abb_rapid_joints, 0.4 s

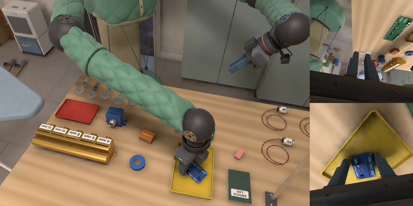R joints 91 19 -103 50 -81 80 -167, 1053 -177 820, 0 0 -100, -29 96 0, 58. L joints 82 27 -68 70 115 -104 -87, 884 80 1002, -43 -42 -80, 69 -72 1, 14. Torso joints 567. Camera 1345 -436 1524, -61 29 -74, 44 90 -1
T_ROB_R: MoveAbsJ [90.9,19.5,-103.3,49.8,-81.3,80.0,-167.3], vmax, fine, tool0;
T_ROB_R: g_MoveTo 57.9;
T_ROB_L: MoveAbsJ [82.2,26.7,-68.2,70.1,114.8,-104.4,-86.5], vmax, fine, tool0;
T_ROB_L: g_MoveTo 14.1;
Set_torso [567.0];

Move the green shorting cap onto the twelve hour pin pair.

T_ROB_R: MoveAbsJ [93.6,20.0,-102.4,50.9,-80.7,82.8,-166.8], vmax, fine, tool0;
